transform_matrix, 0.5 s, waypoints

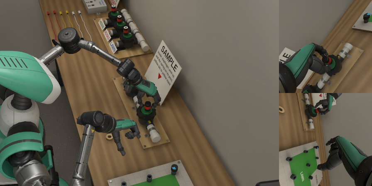R 469 -250 247, 32 -39 -87, 77 64 0, 56, tips 15 -2 124, 15 95 125, 6 43 74, -10 40 66, -21 39 59. L 626 29 138, -1 1 -100, -94 35 1, 39, tips 15 -20 125, 24 -74 126, 6 -74 125, -10 -41 65, -21 -39 57. Base. Camera 230 -1069 1317, 22 69 -69, 96 -28 3
right matrix: -0.553 0.770 0.319 0.469 0.666 0.638 -0.386 -0.250 -0.501 0.000 -0.866 0.247; gripper: 0.056; thumb: 0.015 -0.002 0.124; index: 0.015 0.095 0.125; middle: 0.006 0.043 0.074; ring: -0.010 0.040 0.066; little: -0.021 0.039 0.059
left matrix: -0.349 -0.937 -0.011 0.626 -0.937 0.349 0.006 0.029 -0.002 0.013 -1.000 0.138; gripper: 0.039; thumb: 0.015 -0.020 0.125; index: 0.024 -0.074 0.126; middle: 0.006 -0.074 0.125; ring: -0.010 -0.041 0.065; little: -0.021 -0.039 0.057
base: 0.000 0.000 0.000

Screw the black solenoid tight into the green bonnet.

right matrix: -0.553 0.770 0.319 0.469 0.666 0.638 -0.385 -0.250 -0.501 0.000 -0.866 0.247; gripper: 0.057; middle: 0.006 0.044 0.073
left matrix: 0.629 -0.777 -0.008 0.627 -0.777 -0.629 0.005 0.029 -0.009 0.003 -1.000 0.139; little: -0.021 -0.039 0.059
